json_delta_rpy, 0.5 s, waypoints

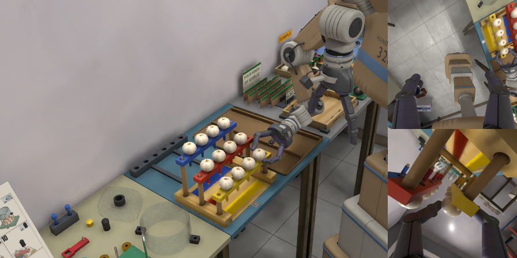R 393 -234 129, 92 38 -10, -37 72 -59, 35, tips 0 -27 146, 0 25 146. L 399 92 430, 0 0 -100, 0 -100 0, 126, tips 0 75 146, 0 -74 147. Base. Camera 989 771 994, -29 -79 -54, -91 40 -8

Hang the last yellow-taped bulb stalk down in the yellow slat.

{"right": {"position": {"x": 0.4, "y": 0.2, "z": -0.3}, "rotation": {"roll": -0.3, "pitch": 0.3, "yaw": 0.1}, "grip": 0.59, "thumb": {"thumb_x": 0.0, "thumb_y": -19.1, "thumb_z": 0.0}, "index": {"index_x": 0.0, "index_y": 20.4, "index_z": 0.8}}, "left": {"position": {"x": 0.3, "y": -0.3, "z": 0.0}, "rotation": {"roll": -0.1, "pitch": 0.0, "yaw": 0.0}}, "base": {"forward": -0.4, "left": -0.2, "turn_left": 0.0}}
